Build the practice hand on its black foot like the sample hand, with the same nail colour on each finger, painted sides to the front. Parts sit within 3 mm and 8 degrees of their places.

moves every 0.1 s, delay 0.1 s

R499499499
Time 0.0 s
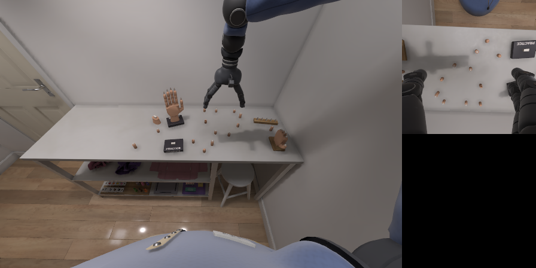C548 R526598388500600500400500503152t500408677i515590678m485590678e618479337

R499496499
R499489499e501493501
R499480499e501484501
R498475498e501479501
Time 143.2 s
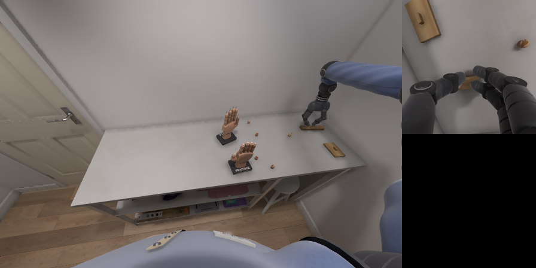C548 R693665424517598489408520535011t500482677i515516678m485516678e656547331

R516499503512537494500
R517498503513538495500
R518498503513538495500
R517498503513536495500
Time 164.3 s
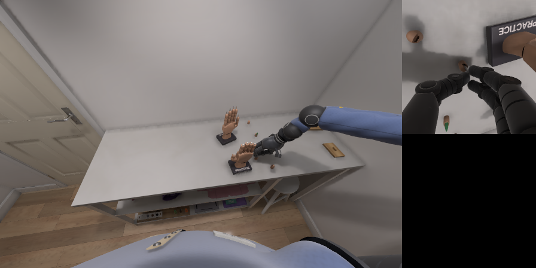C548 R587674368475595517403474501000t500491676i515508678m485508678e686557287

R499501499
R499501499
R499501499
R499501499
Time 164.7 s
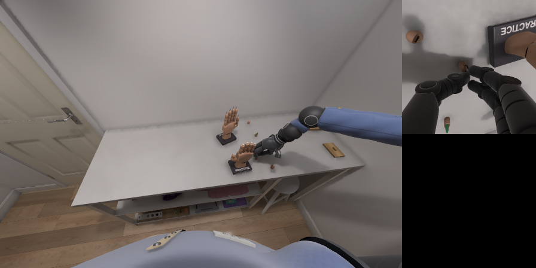C548 R587675368475595517403474501000t500491676i515508678m485508678e686558287

hold
hold
Ri500499500
hold
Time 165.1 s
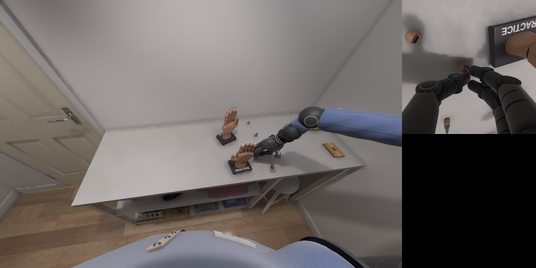C548 R587675368475595517403474501000t500491676i515508678m485508678e686558287

Rt500499500i500501500m500501500
Rt500497500i500502500m500503500
Rt500496500i500504500m500504500
Rt500494500i500505500m500505500
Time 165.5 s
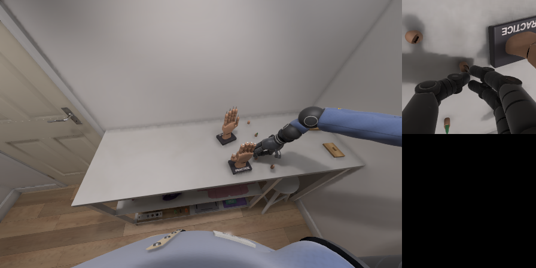C548 R587675368475595517403474501000t500490675i515510678m485510678e686558287

Rt500492501i500505500m500505500
Rt500491502i500504500m500504500
Rt500491502
Rt500492502
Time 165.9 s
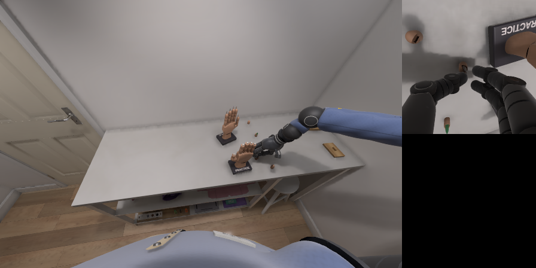C548 R587675368475595517403474501008t500484675i515516678m485515678e686558287

Rt500493502
R498500499
R498497499t500495503
R500490500499501500500
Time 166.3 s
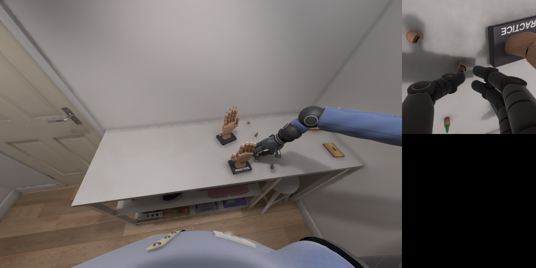C548 R587674368475595517403475501014t500480677i515516678m485516678e686557287

R503483502499502500500t500498501e502492496
R508477505499505500500t500504499e502489495
R514477507498509499500
R521484511497512499500t500504499
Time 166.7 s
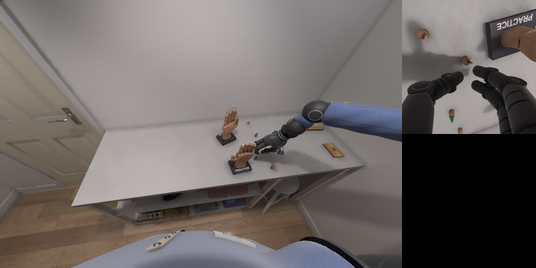C548 R591666370477596517404475510013t500480677i515516678m485516678e687553285

R527493515496515499500
R534499519495519498500
R539499522495523497500
R546498525495527497500e499497504
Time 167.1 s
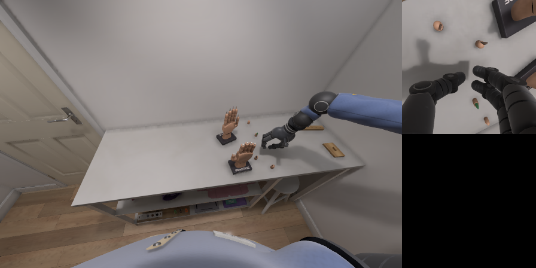C548 R606665379483597516410478539011t500482677i515516678m485516678e687553285

R551498528495530496500
R555497531496532496500
R558498532497533496500
R560498532498534495500
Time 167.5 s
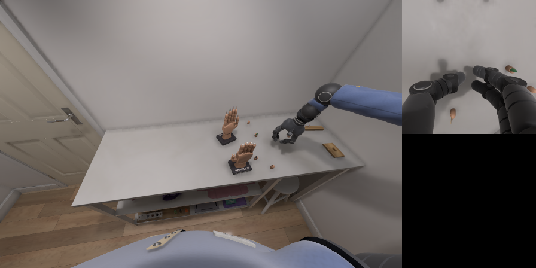C548 R631665392494599514438486577011t500482677i515516678m485516678e685552289

R559498532499534494500
R558497532500534494500e491496520
R559497532502535494500e489495522
R558497533503534494500e488500524
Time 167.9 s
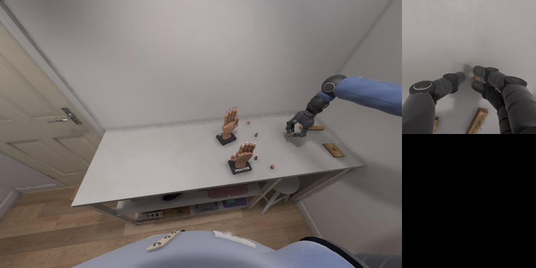C548 R658665407507599512485489598011t500482677i515516678m485516678e682551296

R558497532504533494500e486503526
R556497530504532494500e485504528
R553497529505530494500e483507529
R546497526506527494500e484508528
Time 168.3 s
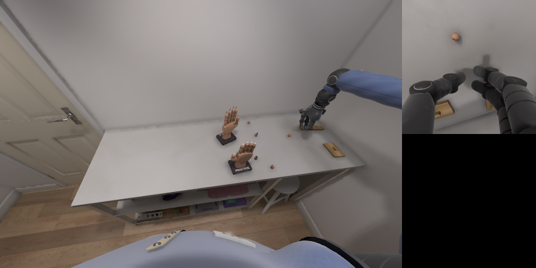C548 R680665419517598510527486595011t500482677i515516678m485516678e677551305

R540498521506523495500e485508525
R533497518505519495500
R527498514504515495500
R521504511504512496500
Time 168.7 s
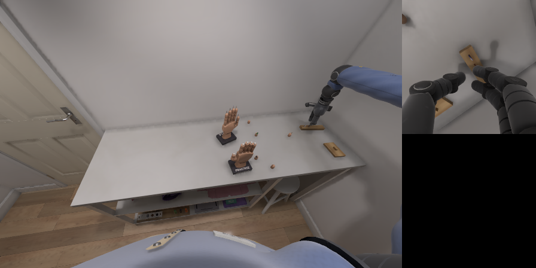C548 R699664429527596509558477578011t500482677i515516678m485516678e669553316

R515509508503509497500
R509511505502505498500
R503510502
R500505500501500499500
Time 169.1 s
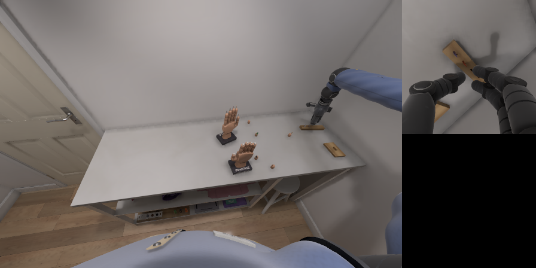C548 R704669432530595508564474572011t500482677i515516678m485516678e666557320

hold
hold
hold
hold
R498498499
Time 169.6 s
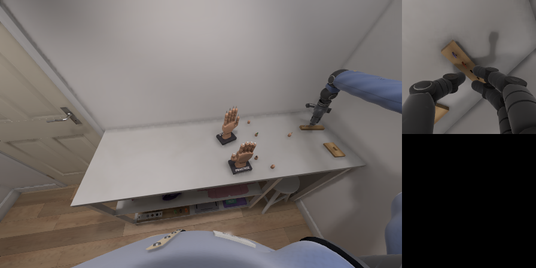C548 R704670432530595509564473572011t500482677i515516678m485516678e667557320

hold
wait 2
R498504498
R498510498
R499513499
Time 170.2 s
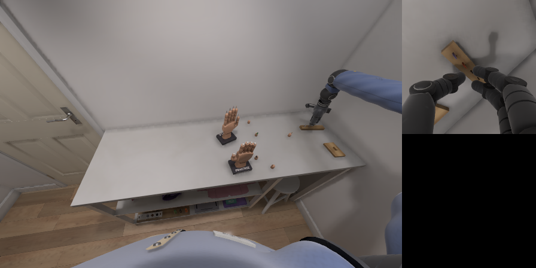C548 R704671432530595509564473572011t500482677i515516678m485516678e667558320

R499511499t500505500i500495500m500496500
R499506498t500506500
Rt500506500i500495500m500496500
Rt500506500i500494500m500495500
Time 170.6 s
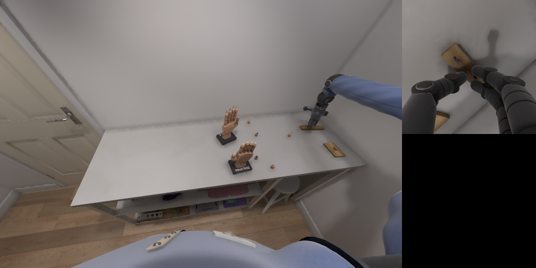C548 R704676432530595509564473572003t500487677i515512678m485513678e666561320

hold
Rt500501500i500499500m500499500
Rt500502499i500498499m500499500
hold
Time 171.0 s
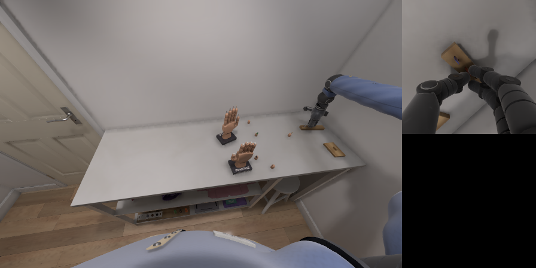C548 R704676432530595509564473572000t500491677i515509679m485509678e666561320

R498496499t500503499i500497499
R498489498
R497483497e498492503
R492479493500499500500e502490499
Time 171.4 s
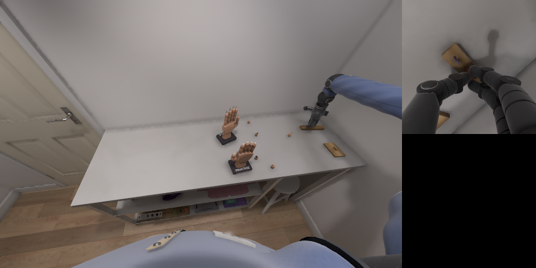C548 R704675432530595509564473572000t500492677i515508678m485509678e666560320

R487478490500497500500
R482487484499495501500
R477495480499494501500
R471498476499492501500
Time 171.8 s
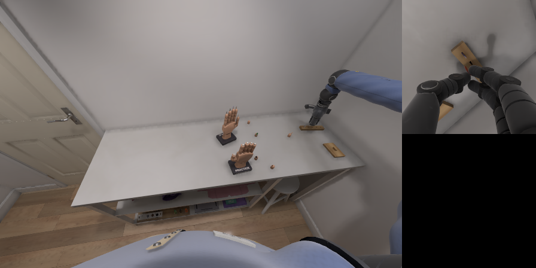C548 R698668427529595511560473576000t500492677i515509678m485509678e673555311

R466499472499491501500
R460499466499489502500
R455499462499488502500e517498470
R450499458499487502500e516497470
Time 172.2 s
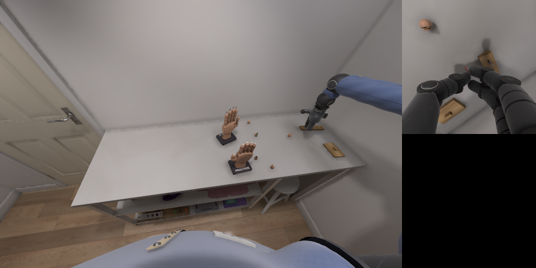C548 R682668413527595514548474584000t500492677i515508678m485509678e681554297

R448499457499486502500e513501471
R447499456499485501500e513501472
R448500457499485501500
R447501456499485501500
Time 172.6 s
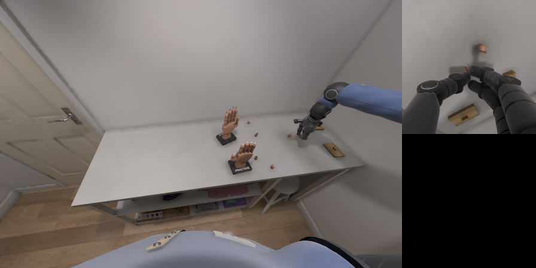C548 R660668395523595520528474592000t500492677i515508678m485509678e687554285

R447500457499486501500
R448499457500486501500
R448499457500485501500e505501484
R450500458500486501500e504499488
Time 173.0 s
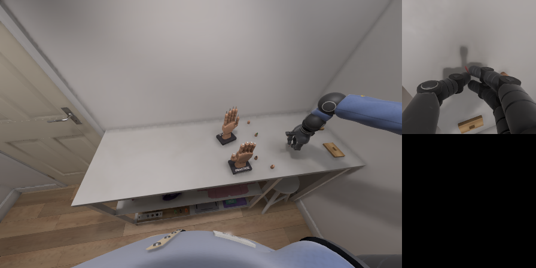C548 R637668376518595525507474596000t500492677i515508678m485509678e690555277

R453500462500487500500
R458500466500489500500
R463499470500490500500
R471499476500492500500
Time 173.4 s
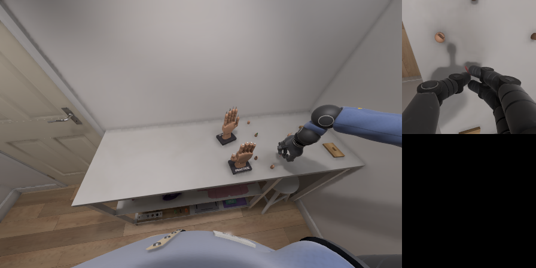C548 R620668362514595528491473596000t500492677i515508678m485509678e690556276

R475500479500493500500
R481500484500495500500
R487501489500497500500
R492504494499498500500
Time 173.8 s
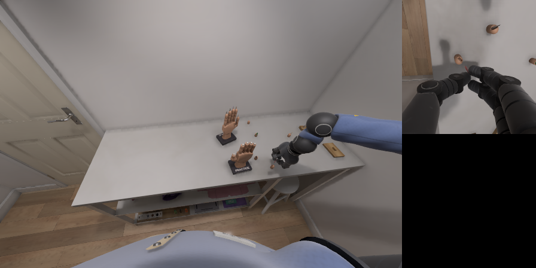C548 R609669353511594531480472594000t500492677i515508678m485509678e689557278

R496506497
hold
R499500499
hold
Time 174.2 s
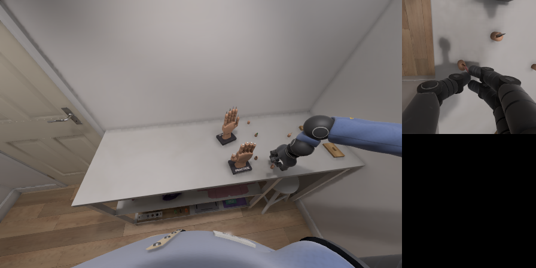C548 R607671352511595530479473594000t500492677i515508678m485509678e689558279

hold
R500501499500498501500
R500503499500496501500
R500503499500497500500
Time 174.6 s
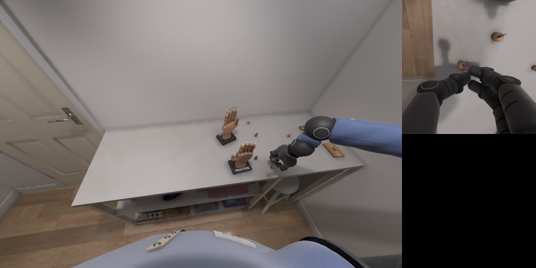C548 R608672352509595530476473593000t500492677i515508678m485509678e690558277

R499503499500498500500
R500502498
R500501498
R500500498
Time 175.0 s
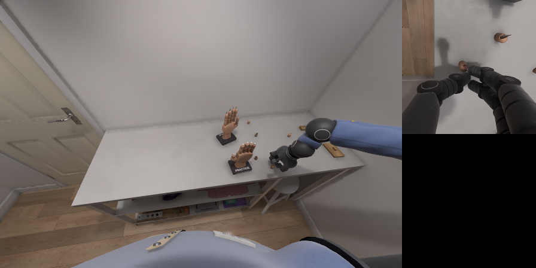C548 R608674352509595530475473593000t500492677i515508678m485509678e690559276

R499501498
R499501499
R499501499
R499501499
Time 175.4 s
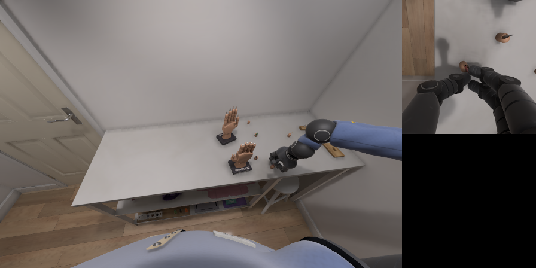C548 R608675351509595530475473593000t500492677i515508678m485509678e690559275

R498501499
hold
hold
hold
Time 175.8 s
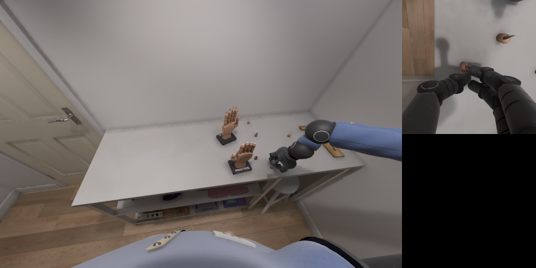C548 R608675351509595530475473593000t500493676i515508678m485509678e690560276

hold
R499498500t500501500
Rt500501500i500499500
R499498499t500499500i500501500m500501500
Rt500498500i500502500m500503500e501497497
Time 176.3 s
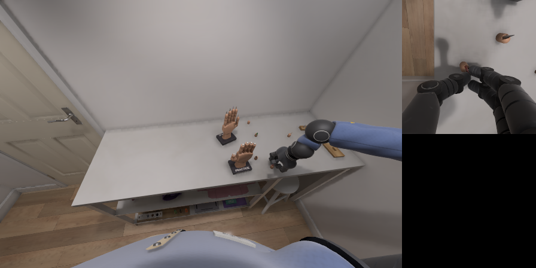C548 R608675352509595530475473593000t500492677i515509679m485509678e690559276

Rt500496500i500504500m500504500
Rt500495500i500505500m500505500
Rt500491500i500506500m500505500
Rt500491500
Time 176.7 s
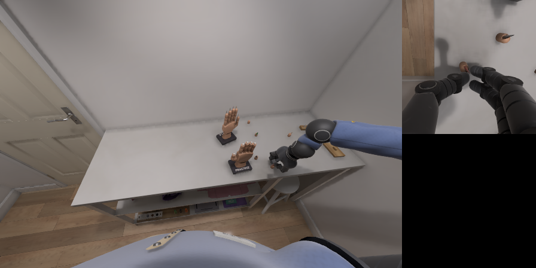C548 R608674352509595530475473593003t500488677i515513679m485513678e690558276

Rt500495500
Rt500499500
Rt500501500i500500499
R499497499
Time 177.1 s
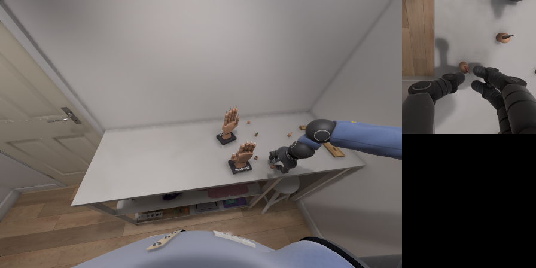C548 R608675352509595530475473593012t500482677i515516679m485516678e690558276

R499495499499500500500t500496500i500504500m500505500
R498489499496499500500t500495500i500506500m500506500
R498485499492497501500
R497487500485495504500
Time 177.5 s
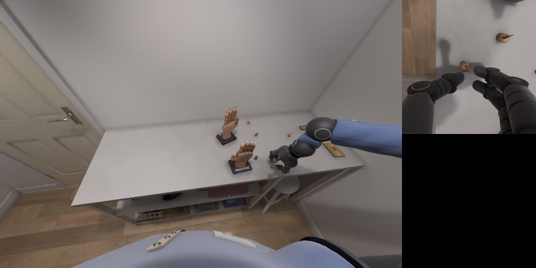C548 R608672351508596526474477594019t500478677i515520678m485520678e690556278

R497492499480493505500i500501500
R498498499483494504500
R498503499489496503500
R499503498
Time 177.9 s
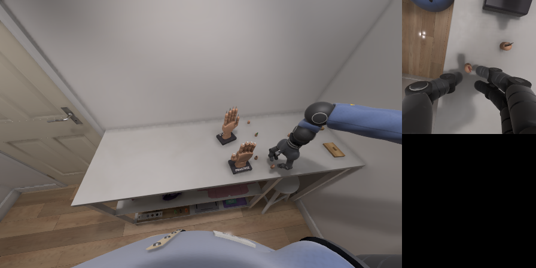C548 R607670350500600503466497594022t500477676i515522678m485522678e687555284

R499500498
hold
hold
hold
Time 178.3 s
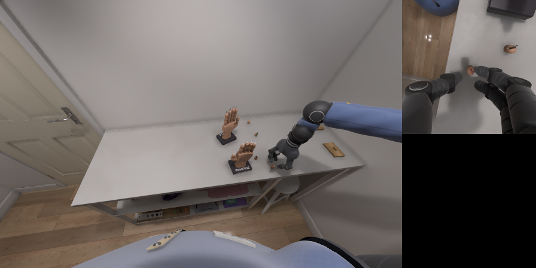C548 R607671350500600501465499594022t500477676i515522678m485522678e687555285

hold
R500499500
hold
R499499499
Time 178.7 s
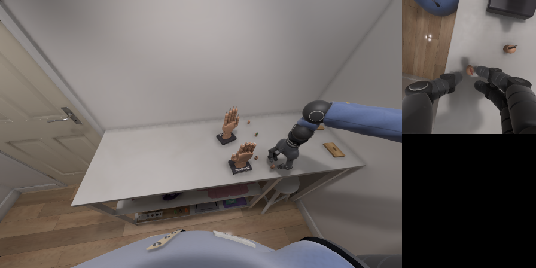C548 R608671350500600501465499594022t500477676i515522678m485522678e687555285

hold
hold
R499502499500501500500
R500506498500502500500
R500511498
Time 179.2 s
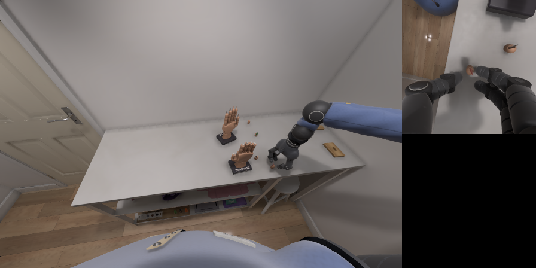C548 R608672350500600501466499594022t500477676i515522678m485522678e687556285

R499514499500501500500e498503503
R498517499
R499516499
R500512498
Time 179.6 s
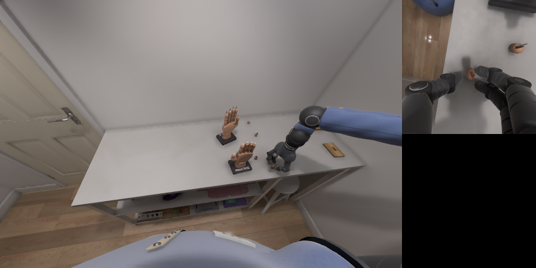C548 R607680350500600500468500595022t500477676i515522678m485522678e686558287

R500506499t500504500i500496500m500496500
R499502499t500505500i500495500m500495500
Rt500505500i500495500m500495500
Rt500505500i500495500m500495500
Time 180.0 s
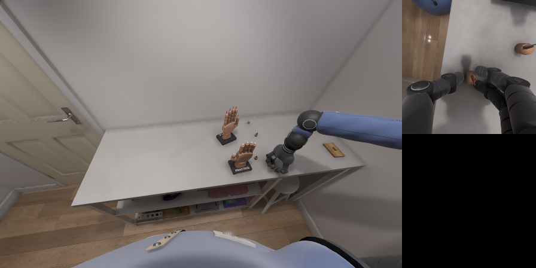C548 R608683350500600500468500595016t500480676i515519678m485519678e686559287

Rt500505500i500495500m500495500
Rt500505500i500495500m500495500
Rt500501500i500499500m500499500
Rt500503499i500497499m500498499
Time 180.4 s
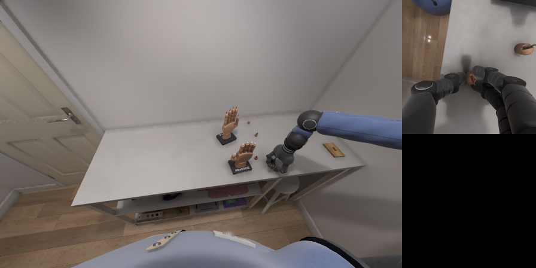C548 R608683350500600500468499595007t500484677i515515679m485514679e686559287

Rt500504498i500496498
Rt500506498i500495498m500496499
R498498499
R498493499t500505498
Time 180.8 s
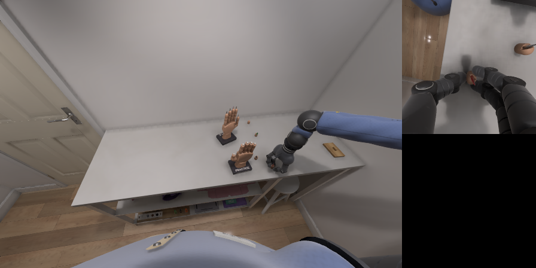C548 R608683350500600500468499595006t500485677i515515678m485513678e686559287

R497485499500499499500
R495474499500495499500
R491462499499492500500
R486449500499488500500e500481504
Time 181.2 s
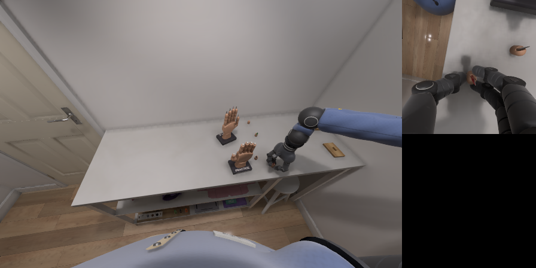C548 R606675350500600501463500593006t500485677i515515678m485513678e686556287

R483441500498484500500e498476507
R484448500498484500500
R485460499498486499500
R486466499498487499500e495478511
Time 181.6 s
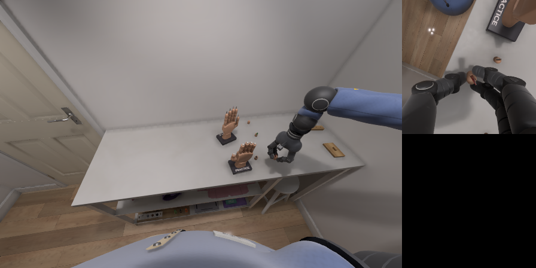C548 R600652350500600499443501582006t500485677i515515678m485513678e685547290

R485464500498486500500e494469510
R483461500498483500500e491463511
R479459499498480500500e488461513
R477456500498478500500e487461513
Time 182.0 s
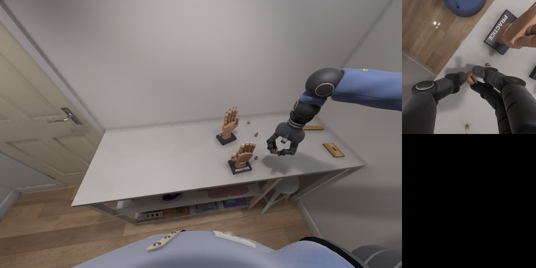C548 R594636350501600497425502566006t500485677i515515678m485513678e680530296

R472455500497473501500e483460516
R466453500496466501500e478458521
R463461500496463502500e475466524
R461472500496461502500e474473526
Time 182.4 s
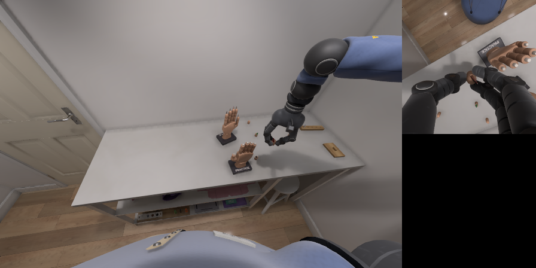C548 R581617350502600494404503527006t500485677i515515678m485513678e670513306

R462485500495461503500e470466524
R462493500495462503500e463450520
R462497500496462504500e460450518
R463498499496463504500e466471520
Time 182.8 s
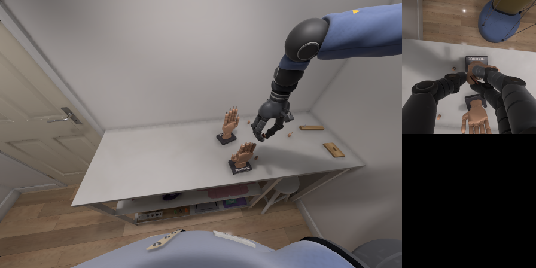C548 R565612350503599489405500468006t500485677i515515678m485513678e653492316

R466499499496465505500e473489521
R469500500497468505500e479495519
R473500500497472505500e480497517
R476500499497476504500
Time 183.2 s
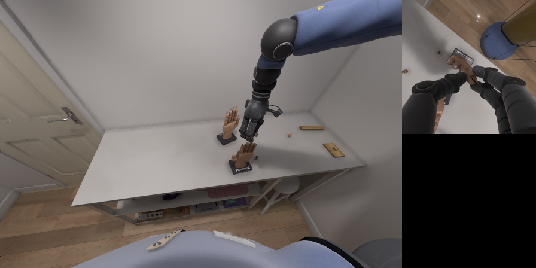C548 R551612350504599485435491425006t500485677i515515678m485513678e641487326

R479506499498480503500
R483514499499485503500
R488524499499490502500t500503499i500496499m500498499
R493533499499493501500
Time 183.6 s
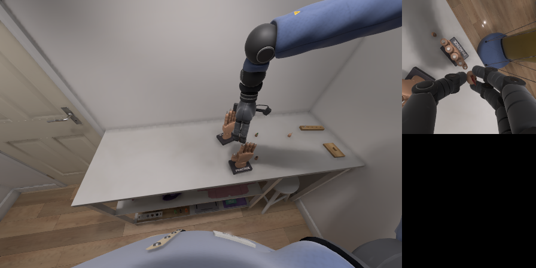C548 R543617350504598483459486410006t500485677i515515678m485513678e634490334

R496536499500496501500e501531517
R498534498t500504499e503530514
R499526498e503521509
R499516498t500505498i500495498
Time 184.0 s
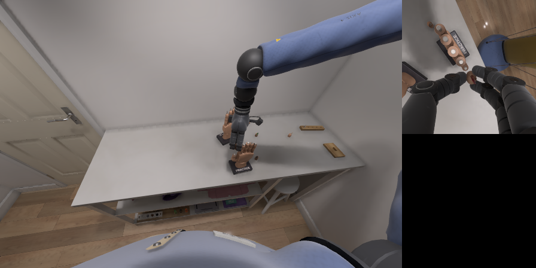C548 R542633349504598482463485408006t500485677i515515679m485513678e632501340

R499508498t500504498i500496498
hold
Rt500503499
Ri500496499
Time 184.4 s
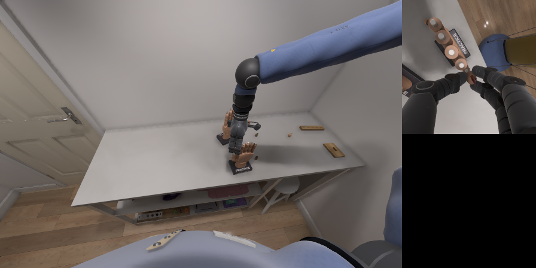C548 R542636350504598483463485408006t500485677i515515678m485513678e632503341

R499499499
R500503499503498501500
R500508500507496502500
R500511500507496501500
